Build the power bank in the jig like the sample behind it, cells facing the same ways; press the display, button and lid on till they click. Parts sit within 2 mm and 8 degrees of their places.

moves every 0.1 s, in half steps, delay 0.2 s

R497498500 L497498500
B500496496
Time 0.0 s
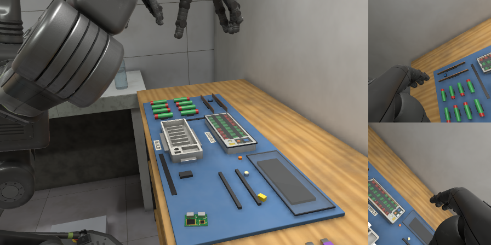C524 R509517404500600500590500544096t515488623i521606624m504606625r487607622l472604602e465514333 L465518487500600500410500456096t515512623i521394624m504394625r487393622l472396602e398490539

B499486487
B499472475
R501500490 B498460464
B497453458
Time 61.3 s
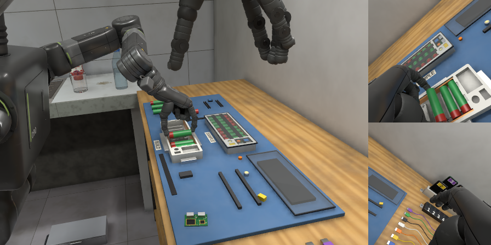C524 R510517335500600500598500521096t515488623i521606624m504606625r487607622l472604602e451514277 L492587432500600500402500479041t515492625i515417625m506455563r490458556l478458551e449526503

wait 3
L496496501
L496498501500502500500
L496504501
L499508501
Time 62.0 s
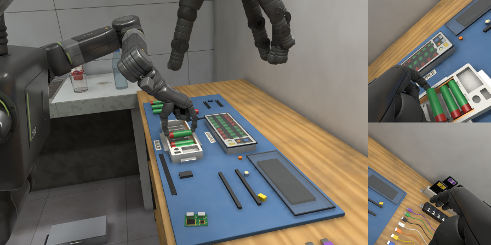C524 R510517335500600500598500521096t515488623i521606624m504606625r487607622l472604602e451514277 L492588432500600500402500479041t515492625i515417625m506455563r490458556l478458551e449526503

L499508501
hold
hold
hold
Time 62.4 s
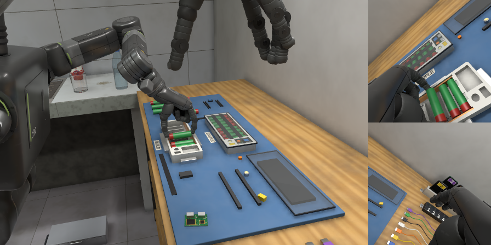C524 R510517335500600500598500521096t515488623i521606624m504606625r487607622l472604602e451514277 L492589432500600500402500480041t515492625i515417625m506455563r490458556l478458551e449527503

Lt500493500i501506500
Lt500499500i500501500
L499496501t500501500i500499500
L497496503t500502500i500499500
L493490516t500502500i500498500
L488486533t500503500i500497500
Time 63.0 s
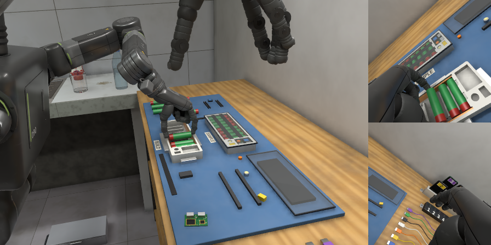C524 R510517335500600500598500521096t515488623i521606624m504606625r487607622l472604602e451514277 L492589432500600500402500480043t515493624i515416625m506455563r490458556l478458551e449527503

L481486563t500507500i500491500m500501504r500502502l500501501e450494549
L472490590i500491500m500502507r500502506l501502505e422496572
L468494608m500502507l500502504e402506578
L467496612m500500506l501502504
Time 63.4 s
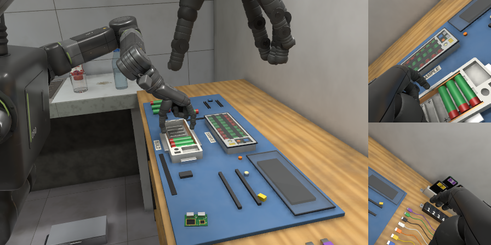C524 R510517335500600500598500521096t515488623i521606624m504606625r487607622l472604602e451514277 L490587438500600500402500480049t515497625i515411626m506455564r490458556l478458551e444527509

L467498615500498500500m500499505r500500502l501502503
L467498612r500500502l501501503
L465498614r500500502
L467498612r500500502
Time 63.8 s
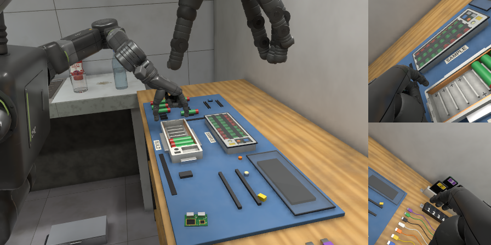C524 R510517335500600500598500521096t515488623i521606624m504606625r487607622l472604602e450514277 L484587460500600500402500479055t515501625i515405625m506457572r490460562l479461556e422529525

L468496614r500500502l500500501
L468496614r500500502l500500501
L467498612
L467498612
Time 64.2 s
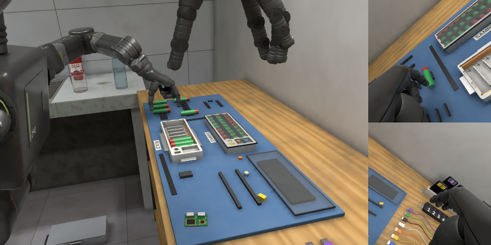C524 R510517336500600500598500521096t515488623i521606624m504606625r487607622l472604602e451514277 L477587483500600500402500479055t515501625i515405625m506456574r490460565l479461558e396536534

L468498611
L471500600
L477506573
L488512544
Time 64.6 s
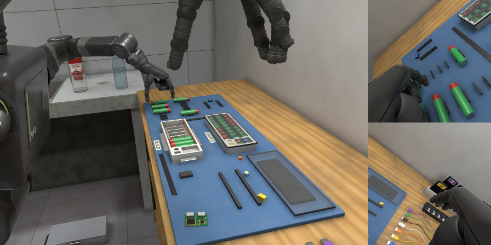C524 R510517336500600500598500521096t515488623i521606624m504606625r487607622l472604602e451514277 L471586506500600500402500479055t515501625i515405625m506456574r490460566l479461559e375542533

L495508520
hold
hold
hold
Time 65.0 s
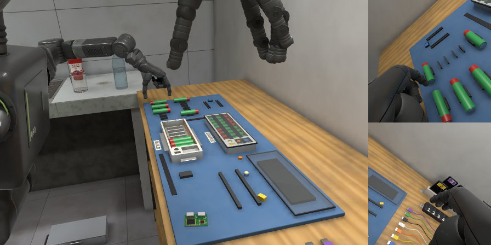C524 R510517336500600500598500521096t515488623i521606624m504606625r487607622l472604602e451514277 L468588517500600500402500479055t515501625i515405625m506456574r490460566l479461559e368544532

hold
hold
L501500496
hold
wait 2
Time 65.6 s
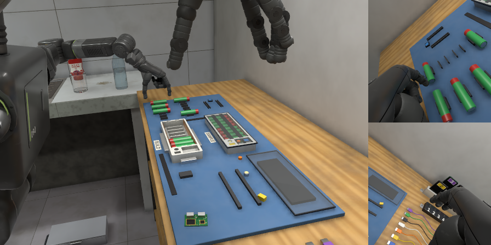C524 R510517336500600500598500521096t515488623i521606624m504606625r487607622l472604602e451514277 L468588517500600500402500479055t515501625i515405625m506456574r490460566l479461559e368544532

L500508500t500498500i501502500
L501518499t500496500i501505500
L500524497t500496500
L499520499t500496500i500505500
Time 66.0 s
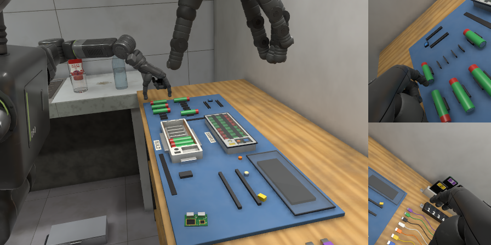C524 R510517336500600500598500521096t515488623i521606624m504606625r487607622l472604602e451514277 L468590517500600500402500479054t515500625i515407625m506456574r490460566l479461559e368543532

L499512499t500496500i500505500
Lt500496500i500505500
Lt500496500i500505500
L500498500t500496500i500505500
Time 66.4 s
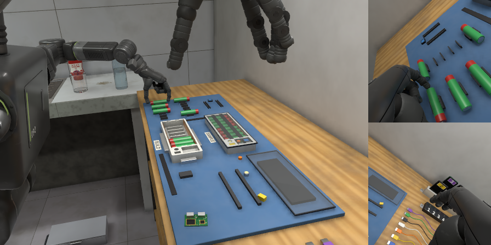C524 R510517336500600500598500521096t515488623i521606624m504606625r487607622l472604602e451514277 L468594517500600500402500479045t515495625i515413625m506456574r490460566l479461559e368544532

Lt500501500i499500500
Lt500497500i500504500
Lt500492500i500508500m500500497r500500497l500499498
Lt500488500i501512500l501500497
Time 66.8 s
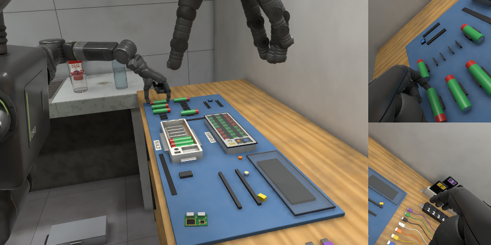C524 R510517336500600500598500521096t515488623i521606624m504606625r487607622l472604602e451514277 L468594517500600500402500479043t515494625i515415625m506456574r490460566l479461559e368544532

Lm500500497r500500497l501499497
Lt500487499i501511499m500500497r500500497l501499497
Lm500500497r500500497
L499490499m500500497r500500497l500500498
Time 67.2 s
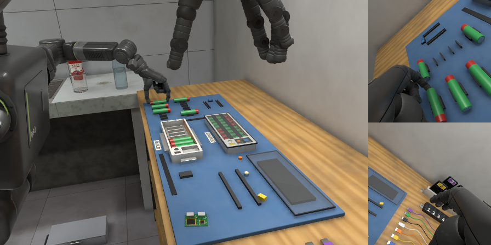C524 R510517336500600500598500521096t515488623i521606624m504606625r487607622l472604602e451514277 L468593517500600500402500479041t515492625i515417626m506456571r490460563l479461556e368544532

L500474497t501489500i501512499m500500497r500500497l500500498
L505460480
L513456449m500500497r500499497l500499498
L523464416
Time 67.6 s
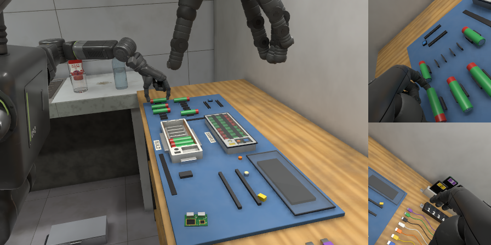C524 R510517336500600500598500521096t515488623i521606624m504606625r487607622l472604602e451514277 L468591516500600500402500479040t515492624i515417625m506456567r490460559l479460553e368543532

L529482398
L532494389t500488499m500499498r500499499l500499499
L532500386
L531498385e613472495
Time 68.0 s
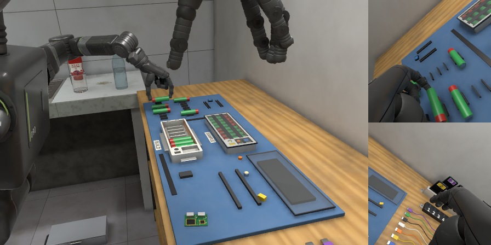C524 R510517336500600500598500521096t515488623i521606624m504606625r487607622l472604602e451514277 L473585500500600500402500479041t515492625i515417625m506456564r490459557l478459552e378541534

L529498386r499498499
L531496388
L531500388
L532498386e631478448
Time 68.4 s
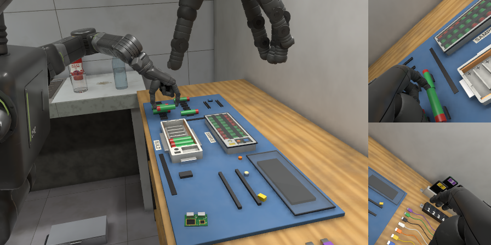C524 R510517336500600500598500521096t515488623i521606624m504606625r487607622l472604602e451514277 L480585476500600500402500479041t515492624i515417625m506455563r490457556l478458551e401536533

L531498388e626478436
L529498389e618482427
L528498393499500499500e605486423
L521504412
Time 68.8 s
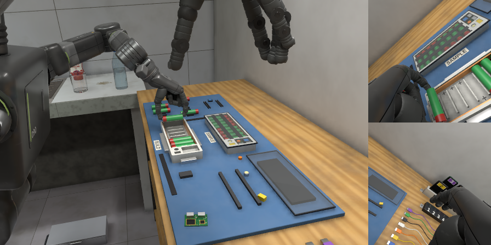C524 R510517335500600500598500521096t515488623i521606624m504606625r487607622l472604602e451514277 L486585454500600500402500479041t515492624i515417625m506455563r490457556l478458551e427532523

L513510443
L505510472
L501504490
hold
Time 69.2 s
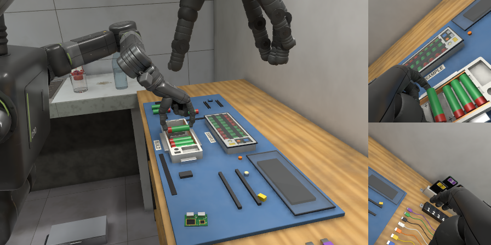C524 R510517335500600500598500521096t515488623i521606624m504606625r487607622l472604602e451514277 L491587438500600500402500479041t515492624i515417625m506455563r490457556l478458551e444530510

hold
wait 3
L496498504
hold
L496498504
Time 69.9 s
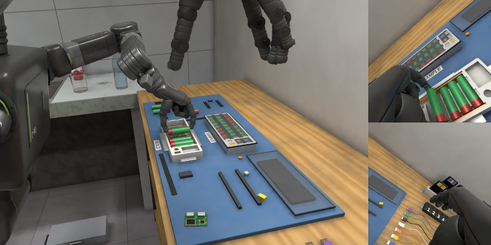C524 R510517335500600500598500521096t515488623i521606624m504606625r487607622l472604602e451514277 L491587437500600500402500479041t515492624i515417625m506455563r490457556l478458551e445531508

hold
Lt502488500
hold
hold
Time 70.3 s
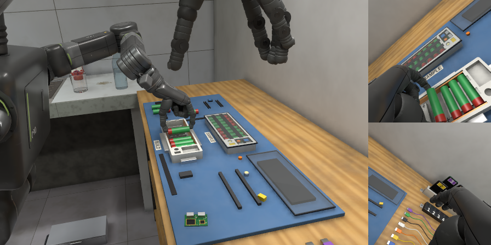C524 R510517335500600500598500521096t515488623i521606624m504606625r487607622l472604602e451514277 L490587437500600500402500479041t515492624i515417625m506455563r490457556l478458551e445531509

L499498501501498499500
L499500501
L497504500
L497508500
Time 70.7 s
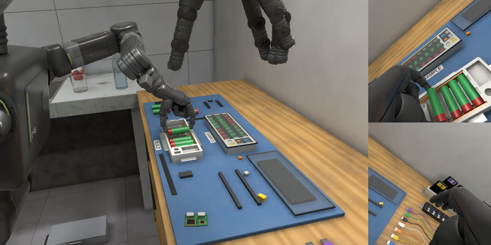C524 R510517335500600500598500521096t515488623i521606624m504606625r487607622l472604602e451514277 L491587437500600500402500478041t516492625i515417625m506455563r490457556l478458551e445531509

L497510500
Lt499488499
hold
L499498501
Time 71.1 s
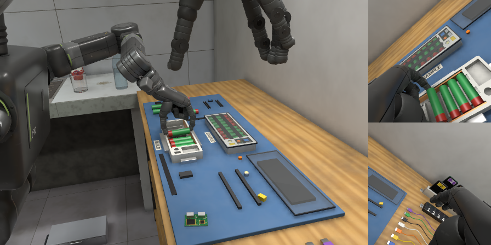C524 R510517335500600500598500521096t515488623i521606624m504606625r487607622l472604602e451514277 L490589437501600500402501478041t516492625i515417625m506455563r490457556l478458551e446532508

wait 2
Lt500493500i500506500
L497496503t500499500i500501500
Lt500501500i500499500
L497496503t500502500i500499500
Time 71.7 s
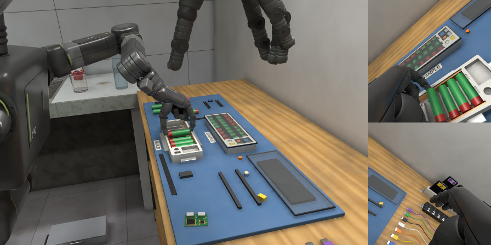C524 R510517335500600500598500521096t515488623i521606624m504606625r487607622l472604602e451514277 L491589437501600500402501478041t515492624i515417626m506455563r490457556l478458551e446532508

L499490513t500502500i500498500
L503486528t500503500i500497500
L508486561t500507500i500491500m500501504r500501502l500501501
L513490587i500491500m500502507r500502506l501502505e433500558
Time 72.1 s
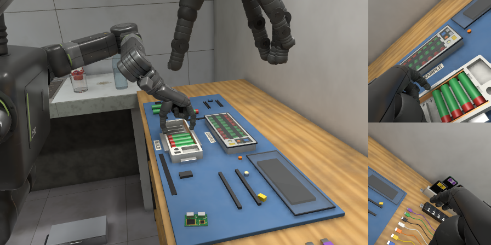C524 R510517335500600500598500521096t515488623i521606624m504606625r487607622l472604602e451514277 L491588439501600501402501478045t515495624i515415626m506455563r490457556l478458551e445532509

L515492606m500502508r500501504l500501504e420500559
L515496611m500500506r501503504l500501503
L516496613500502500500m500499504r500502504l501502503
L518498611m500499503
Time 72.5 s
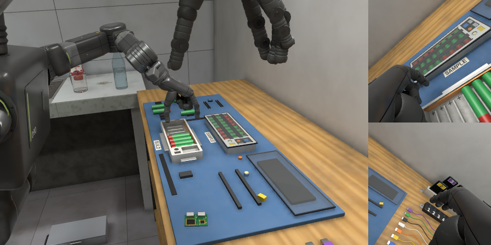C524 R510517335500600500598500521096t515488623i521606624m504606625r487607622l472604602e451514277 L494587457501600500402501478055t515501624i515405626m506457570r490459561l478460555e433532519

L517498609r500500502l501501502
L515500603500500500500r500500502l500500501
L510506573r500499502l500499501
L505510541
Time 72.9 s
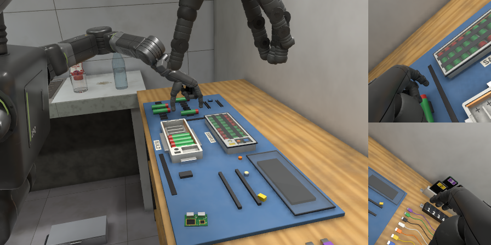C524 R510517335500600500598500521096t515488623i521606624m504606625r487607622l472604602e450514277 L498587479500600500402500479055t515501624i515405626m506456574r490461564l479462558e417535528

L500508517l500499501
L500502506
hold
L499498499
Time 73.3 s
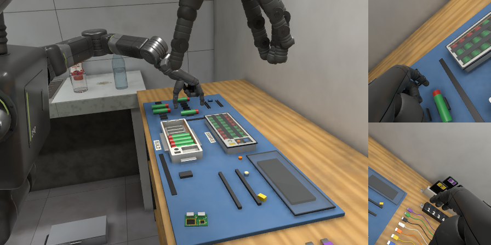C524 R510517336500600500598500521096t515488623i521606624m504606625r487607622l472604602e450514277 L499589487500600500402500479055t515501624i515405626m506456574r490460566l478461559e411537530

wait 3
L497498497
hold
L499498499
hold
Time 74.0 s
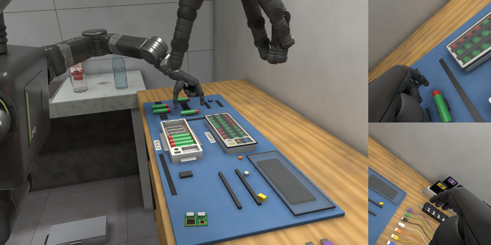C524 R510517336500600500598500521096t515488623i521606624m504606625r487607622l472604602e450514277 L499589487500600500402500479055t515501624i515405626m506456574r490460566l478461559e411537530

hold
L500508500t501495500i500504500e506496497
L501518499
L501522499t500495500i500504500
L499520499t500495500i500504500
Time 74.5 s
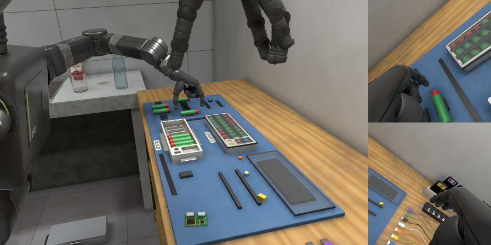C524 R510517335500600500598500521096t515488623i521606624m504606625r487607622l472604602e450514277 L499590487500600500402500479052t515499624i515407626m506456574r490460566l478461559e412537530

L497512500t500495500i500504500
Lt500495500i500504500
Lt500496500i500504500
Lt500496500i500504500
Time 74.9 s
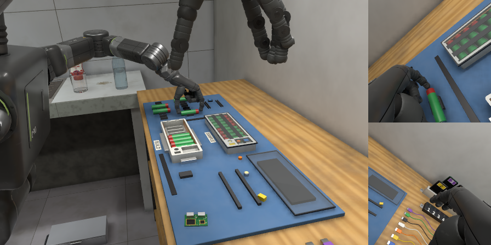C524 R510517336500600500598500521096t515488623i521606624m504606625r487607622l472604602e451514277 L499594486500600500402500479044t515493624i515412626m506456574r490460566l478461559e412538530

Lt500499500i500502500
Lt500494500i500506500m500500499r500500499l501500499
Lt500490500i500510500m500500497r500500497l501500497
Lt501488500i501511500
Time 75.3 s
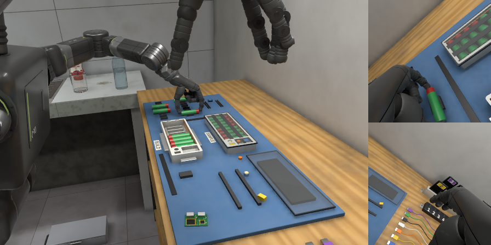C524 R510517335500600500598500521096t515488623i521606624m504606625r487607622l472604602e450514277 L499594486500600500402500479041t515491624i515414625m506456574r490460566l478461559e412538530

Lt501488499i501512499m500500497r500500497l501500497
Lm500500497r500500497l501500498
Lt500488499m500500497l500500498
L499490499m500500497r500500497l500500498
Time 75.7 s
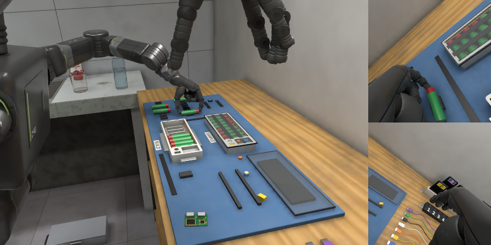C524 R510517335500600500598500521096t515488623i521606624m504606625r487607622l472604602e451514277 L499594486500600500402500479039t515490625i515415625m506456571r490460563l479461556e412538530

L499476499
L495462482m500500497r500499497l500499498
L488456452499500501500
L480462423m500500497r500499498l500499498
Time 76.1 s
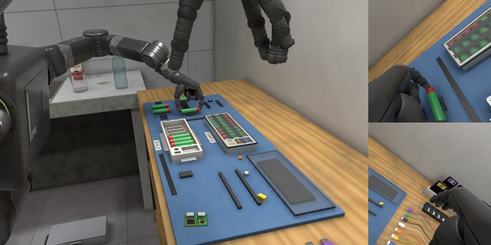C524 R510517336500600500598500521096t515488623i521606624m504606625r487607622l472604602e451514277 L499591486500600500402500479039t515490624i515415625m506456567r490460560l479461554e412537530

L476478401e553478476
L474494392m500499498r500499498l500499499e565482471
L474498389e574482461
L474498392e577486455
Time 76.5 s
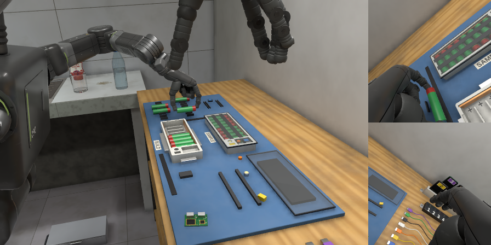C524 R510517335500600500598500521096t515488623i521606624m504606625r487607622l472604602e450514277 L495585470500600500402500479040t515490624i515415625m506456564r490459557l478459551e419534527

L474498394t501488499r499498499e578486448
L479504413e567492451
L486510442
L492512473
